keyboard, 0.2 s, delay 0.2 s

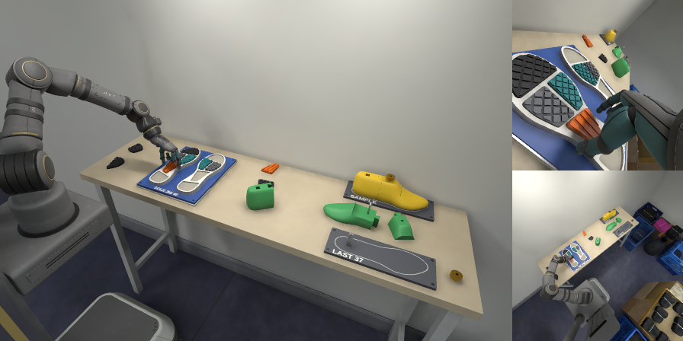R -312 618 940, -1 100 -3, 89 0 -46, 40, tips 12 4 105, 13 75 106, 6 37 57. Base. Camera 662, 0 57 82, 100 -1 0

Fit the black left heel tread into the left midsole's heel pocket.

> a28 r6 w25 i5 e1 l3 z10 middle 0 0 1
